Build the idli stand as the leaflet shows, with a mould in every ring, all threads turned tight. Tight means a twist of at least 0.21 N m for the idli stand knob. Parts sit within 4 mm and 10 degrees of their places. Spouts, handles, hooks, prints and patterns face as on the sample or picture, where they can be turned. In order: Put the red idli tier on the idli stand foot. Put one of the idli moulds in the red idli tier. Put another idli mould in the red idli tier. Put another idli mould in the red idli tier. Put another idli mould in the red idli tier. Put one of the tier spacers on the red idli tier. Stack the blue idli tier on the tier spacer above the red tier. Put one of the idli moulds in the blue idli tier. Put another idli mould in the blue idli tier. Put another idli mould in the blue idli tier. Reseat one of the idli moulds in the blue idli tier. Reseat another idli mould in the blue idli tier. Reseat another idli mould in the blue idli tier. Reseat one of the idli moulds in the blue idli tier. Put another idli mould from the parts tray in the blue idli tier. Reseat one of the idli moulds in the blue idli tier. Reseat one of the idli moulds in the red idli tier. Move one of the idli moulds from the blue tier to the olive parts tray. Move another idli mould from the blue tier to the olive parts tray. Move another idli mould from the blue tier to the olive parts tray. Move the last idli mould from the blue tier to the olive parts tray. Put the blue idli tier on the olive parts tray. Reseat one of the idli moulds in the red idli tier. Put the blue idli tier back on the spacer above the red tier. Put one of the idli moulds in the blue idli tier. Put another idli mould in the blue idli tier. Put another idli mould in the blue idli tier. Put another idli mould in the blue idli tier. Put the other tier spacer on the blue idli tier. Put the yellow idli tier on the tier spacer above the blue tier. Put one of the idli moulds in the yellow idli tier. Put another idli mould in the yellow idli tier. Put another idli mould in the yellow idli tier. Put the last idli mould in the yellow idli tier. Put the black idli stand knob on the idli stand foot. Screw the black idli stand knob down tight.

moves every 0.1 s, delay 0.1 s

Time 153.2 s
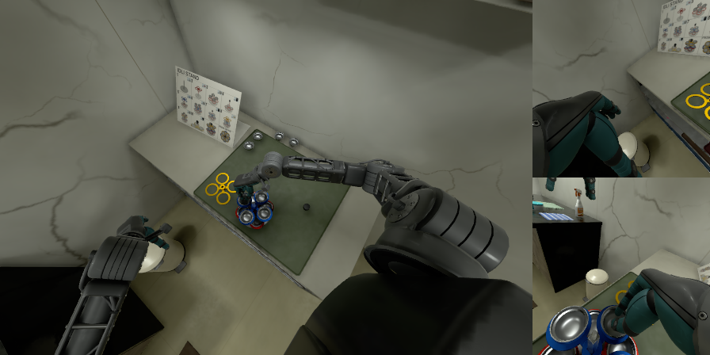C563 R476678319492594467403500524000t515532625i517551625m506544574r490541566e592624315 L413640276500600500577500437096t515512623i521394624m504394625r487393622e414609171

R492498493501499495500t500506500
R486497488502498490500t500506499
R482497486502498486500t500506499
R483498487502497483500t500502499
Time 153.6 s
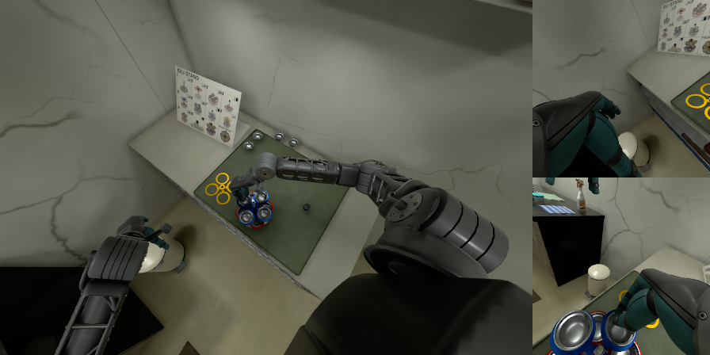C563 R472678316501595469403508522000t515538625i517551625m506544574r490541566e587626315 L413640276500600500577500437096t515512623i521394624m504394625r487393622e414609171

R485500488503497482500t500505498i500495498m500500499r500500499
R486501489503497482500t500504499i500496499m500500497r500500497
R486502489503497482500t501506498i501495498
R486502489503497483500t500504499i500497499m500500497r500500497
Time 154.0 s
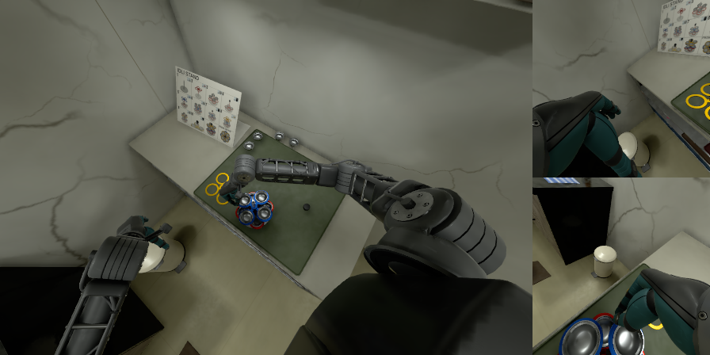C563 R468678311525593472407531519000t515539624i517551625m506544572r490541565e571629317 L413640276500600500577500437096t515512623i521394624m504394625r487393622e414609171

R487504490503497483500m500500497r500500497
R488506490503497483500m500500497
R488508491503497482500i501496499
R489510491503497483500
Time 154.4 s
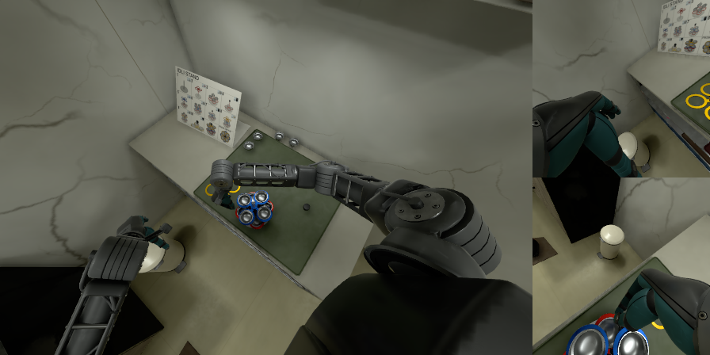C563 R463679307548585478416552517000t515540624i517551625m506544569r490541561e553628317 L413640276500600500577500437096t515512623i521394624m504394625r487393622e414609171

R491512493503497484500
R493515494503497485500r500501499
R495516496503498485500
R496515497502498488500
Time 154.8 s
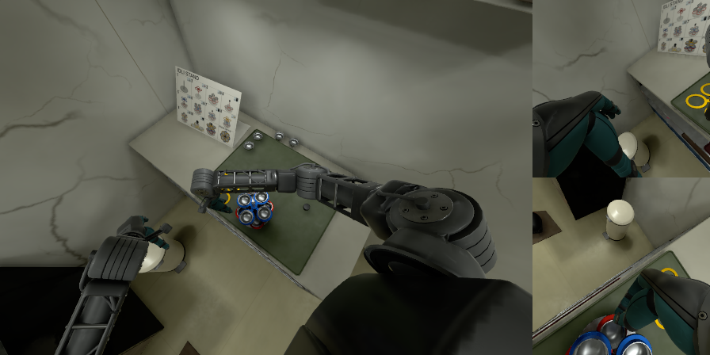C563 R461684305567573483429569517000t515540624i517551625m506544568r490541561e537627313 L413640276500600500577500437096t515512623i521394624m504394625r487393622e414609171

R498509498501499493500
R500504500
hold
hold
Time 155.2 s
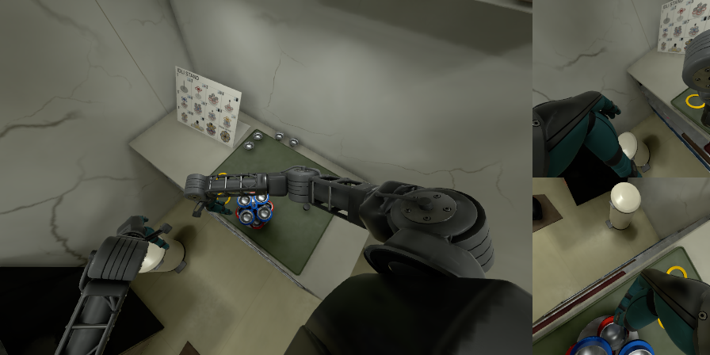C563 R460687305573566485436575517000t515540624i517551625m506544568r490542560e530625310 L413640276500600500577500437096t515512623i521394624m504394625r487393622e414609171

R500491499501499501500
R501483498502497502500
R503479495503495504500
R506483492503494505500i500497499
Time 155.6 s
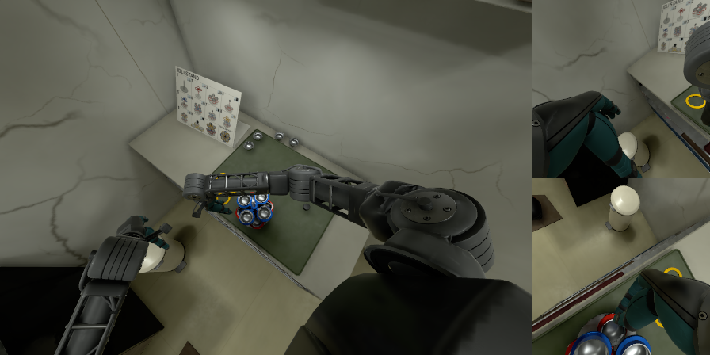C563 R460683304572568488434573517000t515540624i517551625m506544568r490542560e531625311 L413640276500600500577500437096t515512623i521394624m504394625r487393622e414609171

R509487487504493506500
R511491483505492506500t501503499
R514495479507489508500
R517498477508488509500
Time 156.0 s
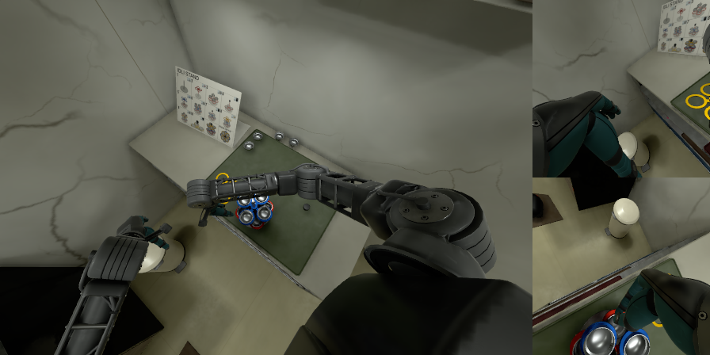C563 R464678299566575500426566514000t515539624i517551625m506544568r490542560e537626313 L413640276500600501577500437096t515512623i521394624m504394625r487393622e414609171

R518500476508487510500
R519501478508487509500
R520502480508487510500
R523502483508487510500
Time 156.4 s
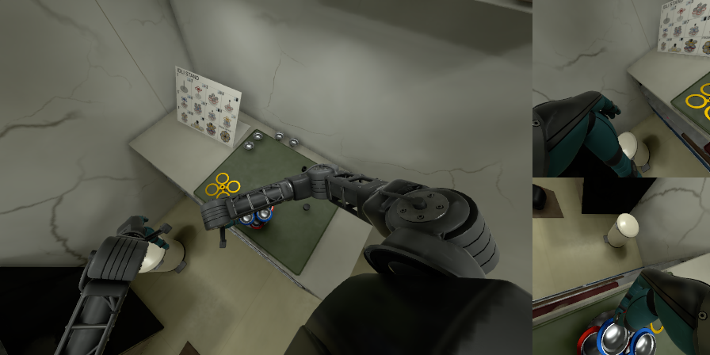C563 R471678291554582520416554506000t515539624i517551625m506544568r490542560e547629315 L413640276500600500577500437096t515512623i521394624m504394625r487393622e414609171

R525503486508487510500
R525503489508487510500
R527503492508487510500
R528503494508486510500t500503499
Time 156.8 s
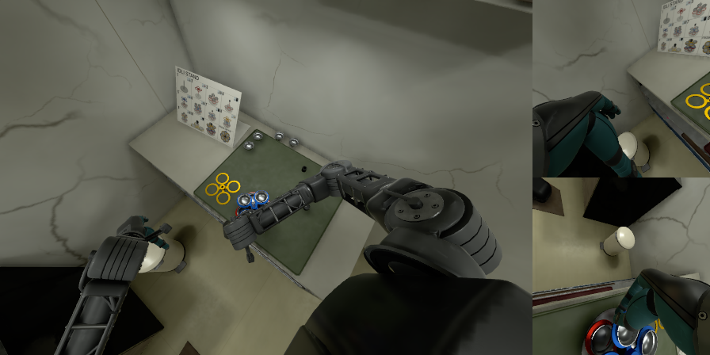C563 R480679286536585538409540495000t515539624i517551625m506544568r490542560e559629317 L413640276500600500577500437096t515512623i521394624m504394625r487393622e414609171

R529504496508487509500e535487511
R529506497508487509500e535486510
R527508498507489509500e533487507
R524511498506490507500
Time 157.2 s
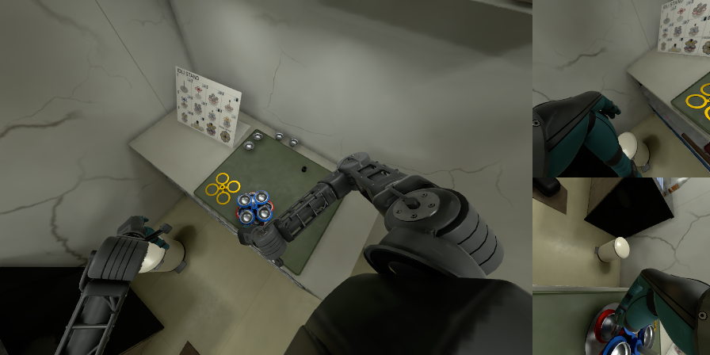C563 R490681285516584552406529482000t515539624i517551625m506544568r490542560e573624321 L413641276500600501577500437096t515512623i521394624m504394625r487393622e414609171

R517514498505492506500
R511517498504493505500
R505512499502495503500
R502505500501498501500
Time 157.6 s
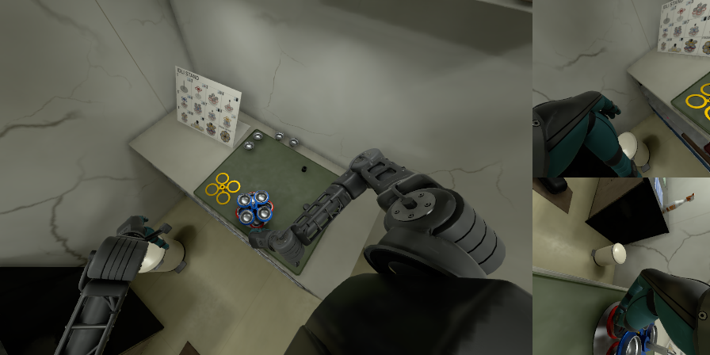C563 R496687284503581558406523474000t515539624i517551625m506544568r490542560e583621322 L413640276500600501577500437096t515512623i521394624m504394625r487393622e414609171

hold
hold
hold
R495505503
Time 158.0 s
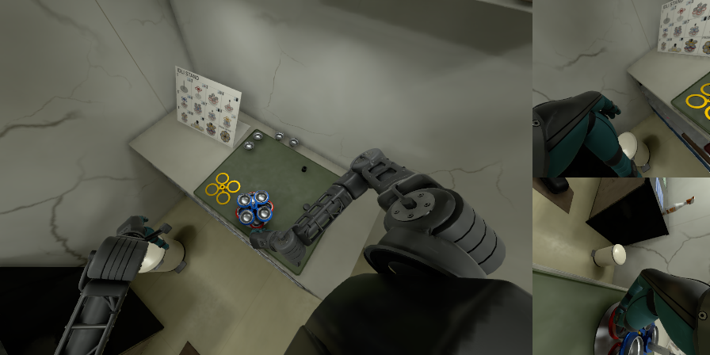C563 R497687284502581559406523473000t515539624i517551625m506544568r490542560e584621322 L413640276500600500577500437096t515512623i521394624m504394625r487393622e414609171

R490510506
R489512507
R491510507
R494507507
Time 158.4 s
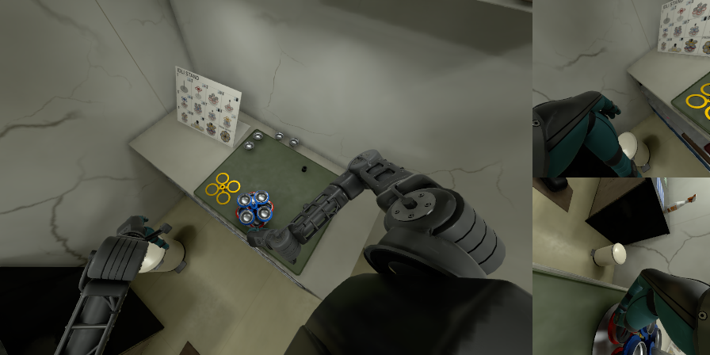C563 R493691287503581559406523473000t515539624i517551625m506544568r490542560e582622322 L413640276500600500577500437096t515512623i521394624m504394625r487393622e414609171

R496504506
R498502505
R499501504
R499500503
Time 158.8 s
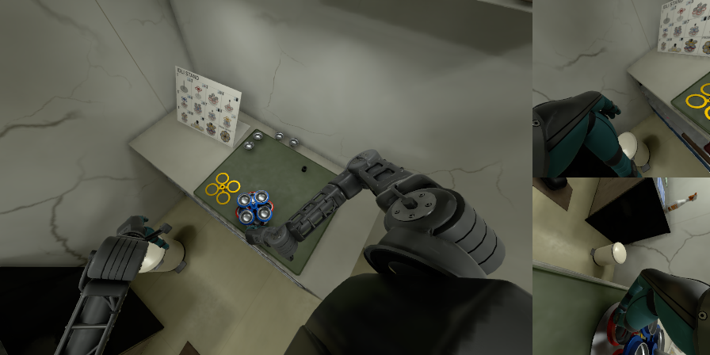C563 R492692289503581559406523473000t515539624i517551625m506544568r490542560e581622322 L413640276500600500577500437096t515512623i521394624m504394625r487393622e414609171

R500499502
R500498502t501509497i501493497
R500497501t502514495i503487495m500500498r500500499
Rt502515495m500500497r500501497
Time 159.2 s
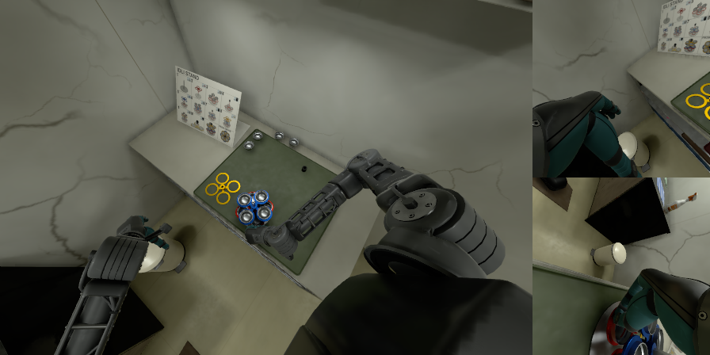C563 R492692289502581559406522473000t515540624i517550625m506544568r490542560e581621322 L413640276500600500577500437096t515512623i521394624m504394625r487393622e414609171

R500499499t501511496i501489495m500500497
R501500497t501512496i499488495m500500497r500501497
R501500495t501513495i499487494m500501498
R501498495m500501498
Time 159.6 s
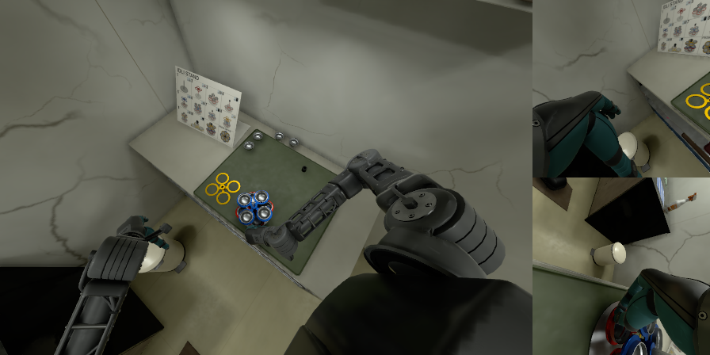C563 R492691288502581559406523473000t514541624i518550625m506544564r490543557e581622322 L413640276500600500577500437096t515512623i521394624m504394625r487393622e414609171

R501497494m500501499
R501497496
Rt502509497i502491497m500501498r500501499
Rt502502499i501498499m500500499
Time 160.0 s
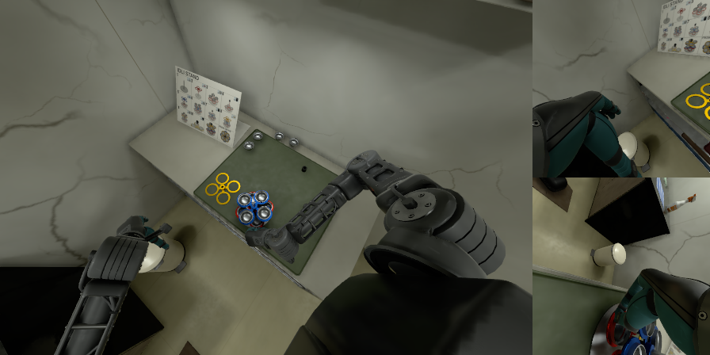C563 R492690287502581559406523473000t514541624i517550625m506545563r490543556e581622321 L413640276500600500577500437096t515512623i521394624m504394625r487393622e414609171

Rt502501499i501498499m500499502r500499501
Rt501502499m500499504r500498503
R500500500500498498500t501501500i500499500m500499504r500498504
R499501499499493494500t500494500i499507501m500499505r500499505
